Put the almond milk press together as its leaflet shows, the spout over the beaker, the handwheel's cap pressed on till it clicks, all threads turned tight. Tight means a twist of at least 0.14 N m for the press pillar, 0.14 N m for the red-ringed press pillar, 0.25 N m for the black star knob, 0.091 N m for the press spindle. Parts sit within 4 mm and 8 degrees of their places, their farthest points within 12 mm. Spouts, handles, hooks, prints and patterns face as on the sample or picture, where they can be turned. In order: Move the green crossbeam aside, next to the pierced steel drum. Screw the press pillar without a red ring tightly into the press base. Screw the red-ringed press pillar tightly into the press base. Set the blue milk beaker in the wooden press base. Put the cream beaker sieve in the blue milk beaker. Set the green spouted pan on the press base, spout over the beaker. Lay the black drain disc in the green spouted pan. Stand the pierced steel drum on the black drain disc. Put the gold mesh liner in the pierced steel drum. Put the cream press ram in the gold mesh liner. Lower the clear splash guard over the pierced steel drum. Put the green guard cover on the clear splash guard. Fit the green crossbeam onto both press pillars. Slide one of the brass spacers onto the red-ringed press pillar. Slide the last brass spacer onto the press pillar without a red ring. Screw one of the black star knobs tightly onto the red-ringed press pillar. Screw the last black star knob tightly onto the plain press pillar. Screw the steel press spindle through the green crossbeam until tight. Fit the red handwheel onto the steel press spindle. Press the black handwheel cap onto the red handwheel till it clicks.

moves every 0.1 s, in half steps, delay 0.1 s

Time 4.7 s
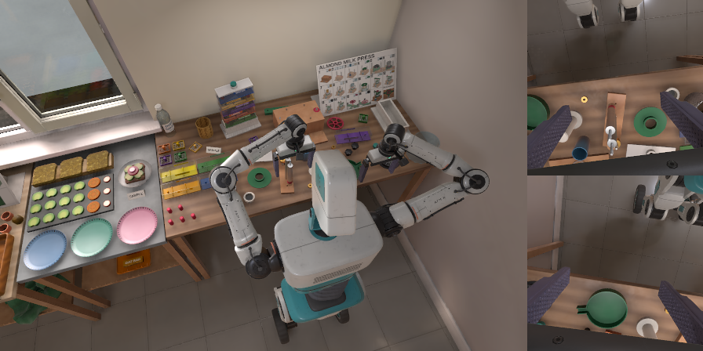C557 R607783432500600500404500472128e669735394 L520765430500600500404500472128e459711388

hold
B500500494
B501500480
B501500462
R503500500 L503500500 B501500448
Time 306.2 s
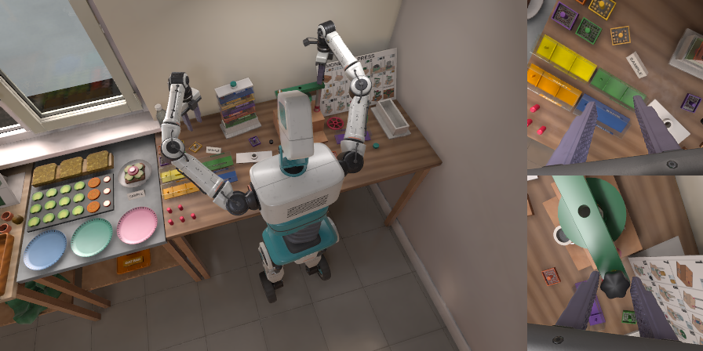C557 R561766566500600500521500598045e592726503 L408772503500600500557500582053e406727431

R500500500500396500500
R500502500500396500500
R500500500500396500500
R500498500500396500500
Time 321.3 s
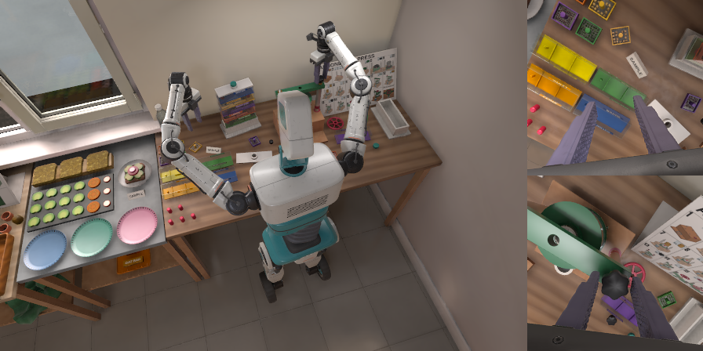C557 R561767566500600500564500577045e592725503 L408772503500600500557500582053e406727431

R500500500500396500500
R500500500500396500500e500498497
R500500500500396500500
R500500500500398500500
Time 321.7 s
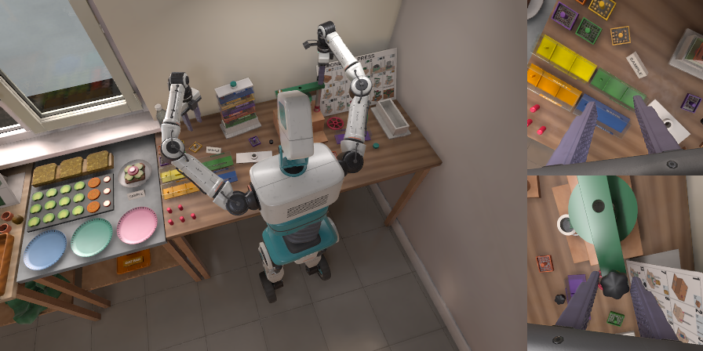C557 R561767566500600499500501600045e592726503 L408772503500600500557500582053e406727431

R500502500500398500500
R500500500500396500500
R500500500500396500500
R500500500500396500500
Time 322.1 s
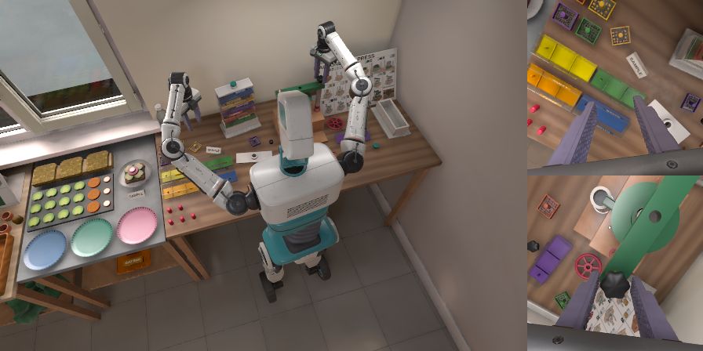C557 R561767566500600500430500571045e592727504 L408772503500600500557500582053e406727431

R500500500500396500500
R500500500500396500500
R500500500500404500500
R500500500500440500500
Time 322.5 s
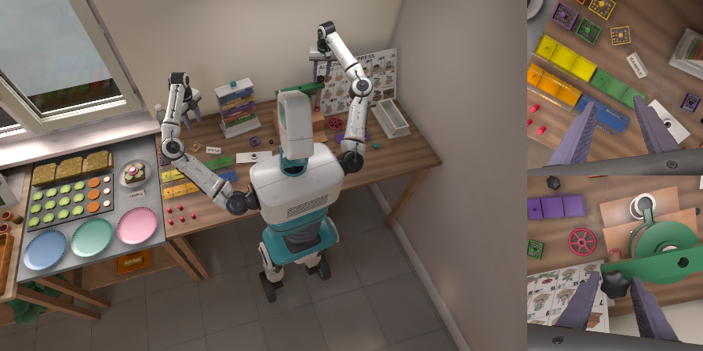C557 R561767566500600500400500500045e592728504 L408772503500600500557500582053e406727431

R500500500500478500500
hold
R500500500500502500485
hold
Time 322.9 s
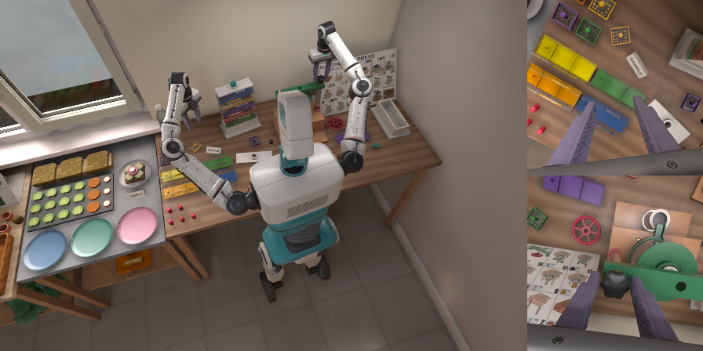C557 R561767566500600500404500473045e592728504 L408772503500600500557500582053e406727431

hold
hold
hold
hold
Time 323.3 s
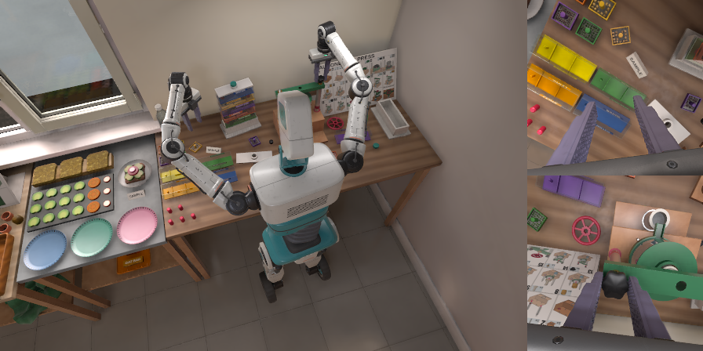C557 R561767566500600500403500474035e592728504 L408772503500600500557500582053e406727431

R500500500500500500493
R500500500500500500504
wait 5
R500500500500542500500
R500500500500586500500e497488497
R500500500500602500500
R500500500500604500500
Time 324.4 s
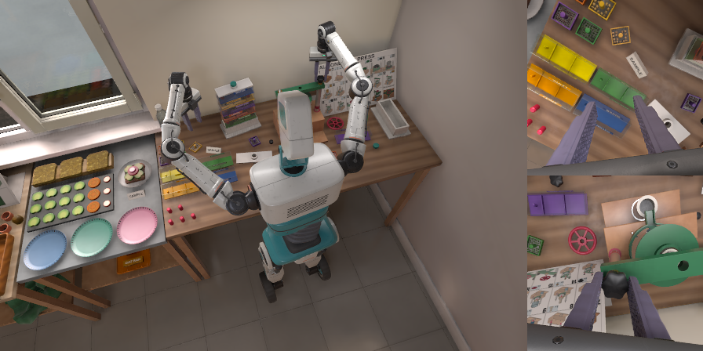C557 R561767566500600500403500525035e592727504 L408772503500600500557500582053e406727431

R500500500500604500500
R500500500500604500500
R500500500500604500500
R500500500500604500500
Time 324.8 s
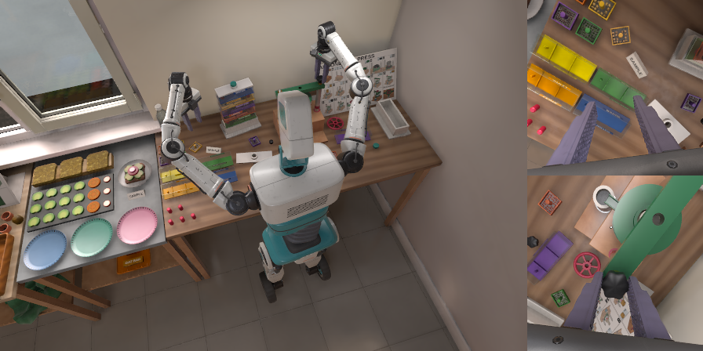C557 R561767566500600500441500581035e592727503 L408772503500600500557500582053e406727431

R500500500500604500500
R500500500500604500500
R500500500500604500500
R500500500500604500500e496490496
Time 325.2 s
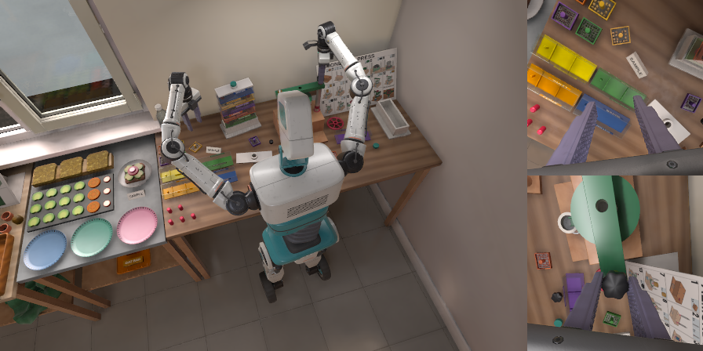C557 R561767566500600500515500599035e592726503 L408772503500600500557500582053e406727431

R500500500500604500500
R500500500500604500500
R500500500500604500500
R500500500500604500500
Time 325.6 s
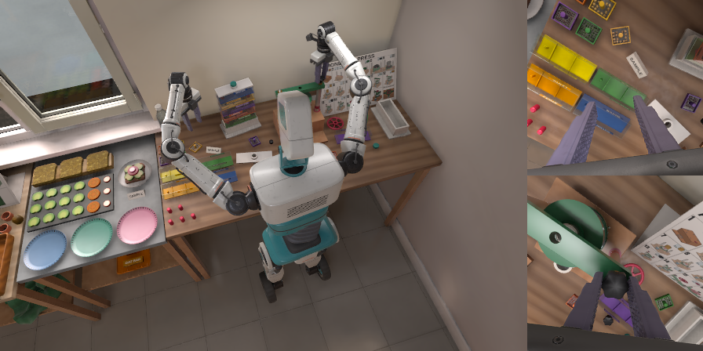C557 R561767566500600500586500551035e592724502 L408772503500600500557500582053e406727431

R500500500500604500500
R500500500500604500500
R500500500500604500500
R500500500500604500500e497488494
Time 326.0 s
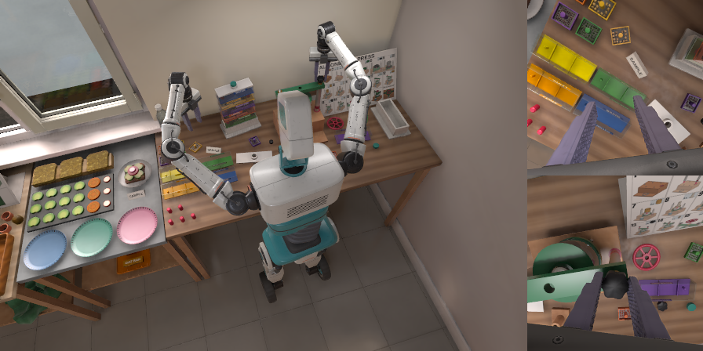C557 R561767566500600500599500484035e592724502 L408772503500600500557500582053e406727431

R500500500500604500500
R500500500500604500500
R500500500500604500500
R500500500500604500500
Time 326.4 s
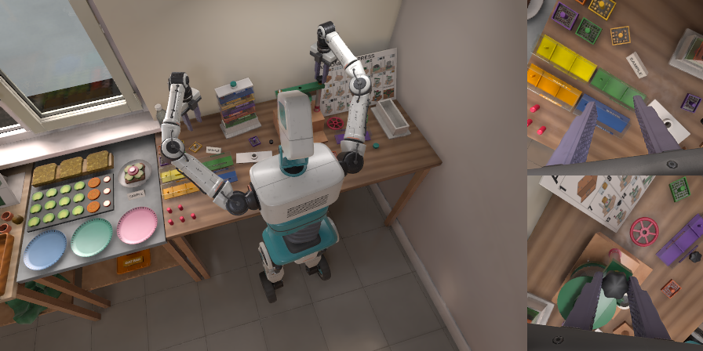C557 R561767566500600500559500419035e591722501 L408772503500600500557500582053e406726431

R500500500500604500500
R500500500500604500500
R500500500500604500500
R500500500500598500500
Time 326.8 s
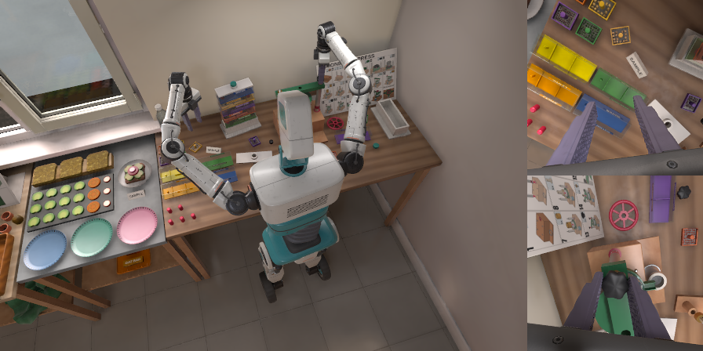C557 R561767566500600500484500401035e591721501 L408772503500600500557500582053e406726431

R500500500500572500500e493490495
R500500500500544500500
R500500500500530500500
R500500500500528500500
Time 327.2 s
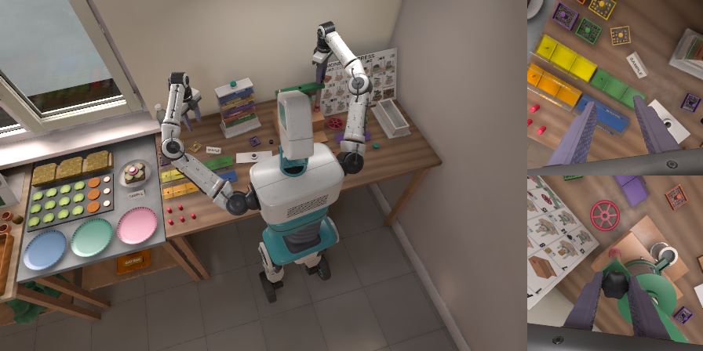C557 R561767566500600500442500419035e590720500 L408772503500600500557500582053e406727431

R500500500500530500500
R500500500500530500500
R500500500500532500500
R500500500500530500500
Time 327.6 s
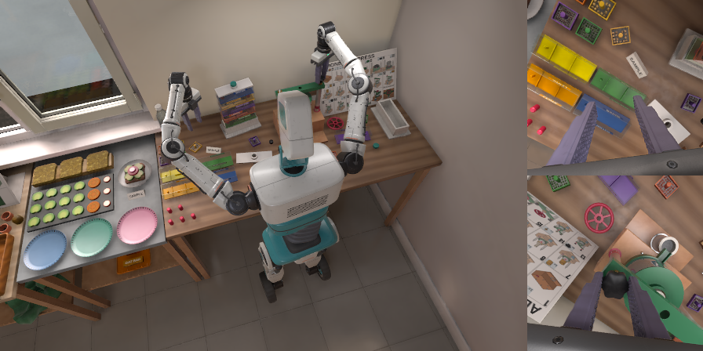C557 R561767566500600500426500433035e590719500 L408772503500600500557500582053e406727431

R500500500500520500500
hold
hold
R500500500500506500514
hold
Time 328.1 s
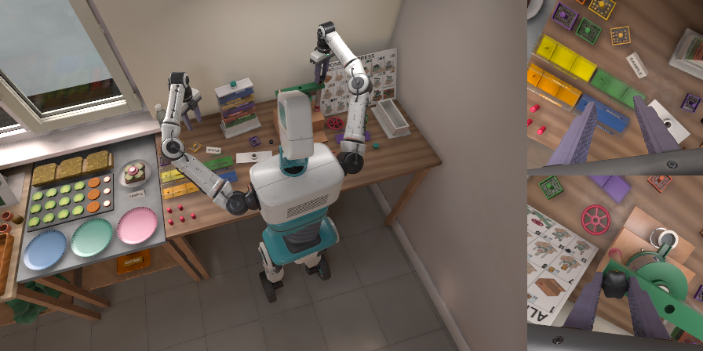C557 R561767566500600500422500437035e590719500 L408772503500600500557500582053e406727431

hold
hold
hold
hold
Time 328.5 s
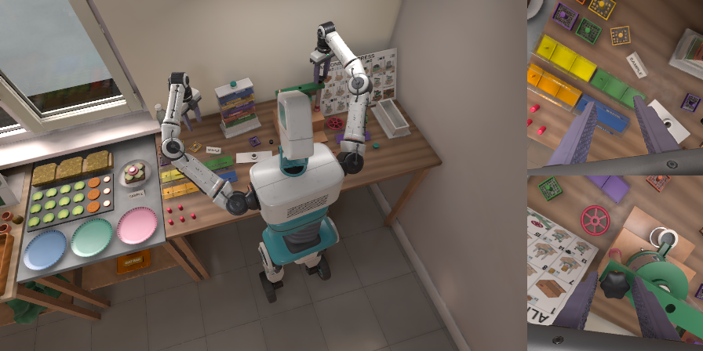C557 R561767566500600500421500439049e590719500 L408772503500600500557500582053e406727431

R500470500500488500500
R501442499500474500500
R510438491500466500500
R526454481499462499500
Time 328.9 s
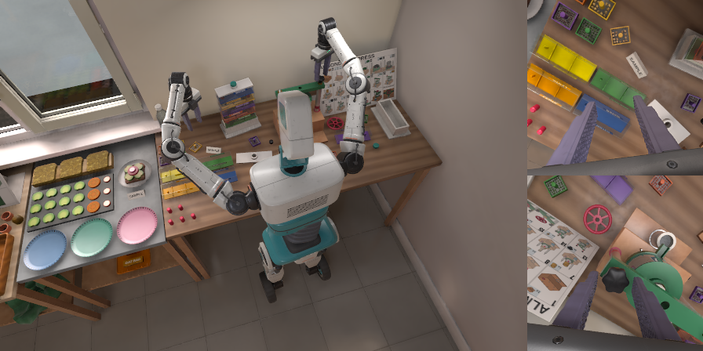C557 R561759566500600500429500430049e585718499 L408772503500600500557500582053e406727431

R545490472500450500500
R555526466500438500500
R558550463500432500500
R555562463500432500500
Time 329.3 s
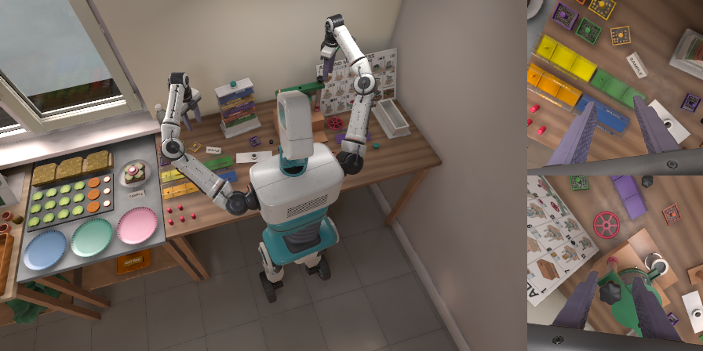C557 R570758560500600500457500410049e597716496 L408772503500600500557500582053e406727431

R555568463500432500500
R557572461500432500504e586536470
R557574461497432500500e579544468
R555574460497432500500e575564475
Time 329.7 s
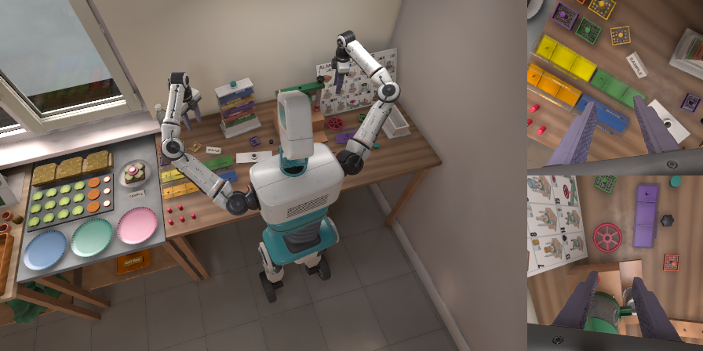C557 R582772552500600501507501400049e619723489 L408772503500600500557500582053e406727431

R555574463500432500500e573576473
R557574461500432500500
R557574461499430499500
R555576460499430499500
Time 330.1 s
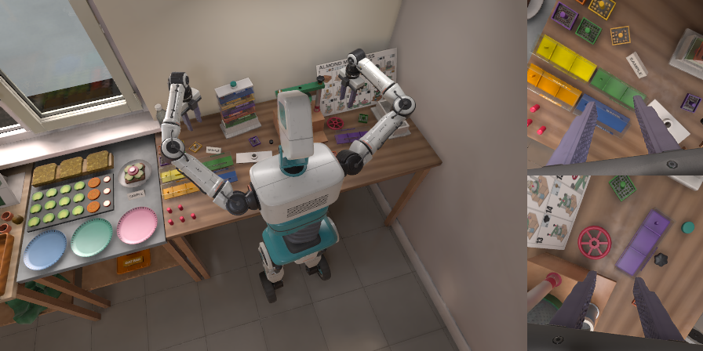C557 R594789544500600500556500417053e635739482 L408772503500600500557500582053e406726431

R554576458500432500500
R553576457500432500500
R547574454499432499500
R540574449499432499500
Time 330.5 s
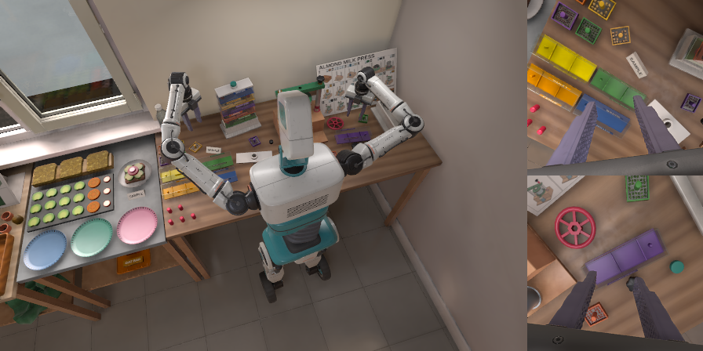C557 R606806534500600501590500457053e645756472 L408772503500600500557500582053e406727431

R522568439500438500500e525562439
R504564431500448500500
R495566445499466499500
R491568467497482500500
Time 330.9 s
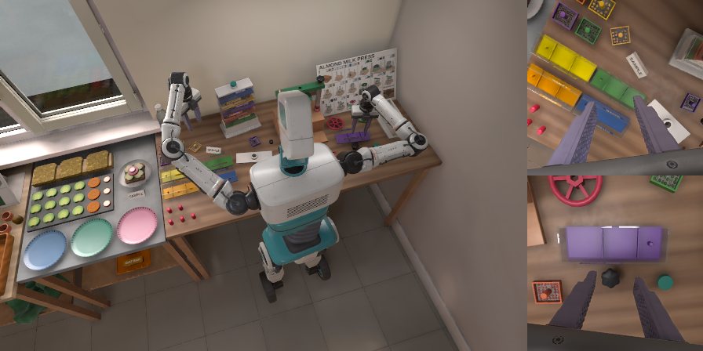C557 R612821521500600501600500501053e651770459 L408772503500600500557500582053e406727431

R494558484499492501500
R499540496
R500520500
hold
